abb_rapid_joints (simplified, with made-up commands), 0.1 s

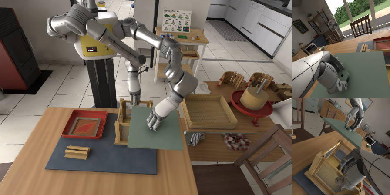R joints 121 5 -113 82 -95 61 -64, 553 170 191, 1 0 -100, 98 -18 1, 22, tips 15 31 134, 25 70 136, 6 69 136, -11 66 131. L joints 79 43 -58 56 110 -70 -40, 806 198 277, -6 -9 -99, -42 90 -5, 33, tips 15 -26 134, 25 -75 135, 7 -75 135, -11 -71 131. Torso joints 717. Base. Camera 1247 -18 859, -71 25 -66, 29 95 6
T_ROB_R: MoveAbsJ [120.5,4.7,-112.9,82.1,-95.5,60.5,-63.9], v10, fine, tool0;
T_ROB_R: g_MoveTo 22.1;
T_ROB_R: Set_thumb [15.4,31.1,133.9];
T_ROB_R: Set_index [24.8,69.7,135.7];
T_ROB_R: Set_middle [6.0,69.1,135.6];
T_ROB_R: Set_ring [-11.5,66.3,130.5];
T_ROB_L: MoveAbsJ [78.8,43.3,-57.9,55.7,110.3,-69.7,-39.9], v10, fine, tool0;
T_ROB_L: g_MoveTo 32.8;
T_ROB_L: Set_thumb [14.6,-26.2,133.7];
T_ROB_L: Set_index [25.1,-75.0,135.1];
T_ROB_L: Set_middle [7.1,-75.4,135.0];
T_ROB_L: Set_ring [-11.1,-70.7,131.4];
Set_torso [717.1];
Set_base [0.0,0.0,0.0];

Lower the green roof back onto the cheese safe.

T_ROB_R: MoveAbsJ [120.6,4.7,-112.9,82.1,-95.5,60.6,-63.9], v10, fine, tool0;
T_ROB_R: g_MoveTo 24.9;
T_ROB_R: Set_thumb [15.5,30.4,133.9];
T_ROB_R: Set_index [24.8,71.3,135.7];
T_ROB_R: Set_middle [5.9,69.9,135.6];
T_ROB_R: Set_ring [-11.5,70.8,131.7];
T_ROB_L: MoveAbsJ [78.9,43.4,-57.9,55.8,110.3,-69.8,-39.8], v20, fine, tool0;
T_ROB_L: g_MoveTo 18.2;
T_ROB_L: Set_thumb [8.6,-49.2,126.7];
T_ROB_L: Set_index [23.1,-60.7,131.2];
T_ROB_L: Set_middle [6.9,-67.5,132.1];
T_ROB_L: Set_ring [-11.1,-70.6,131.4];
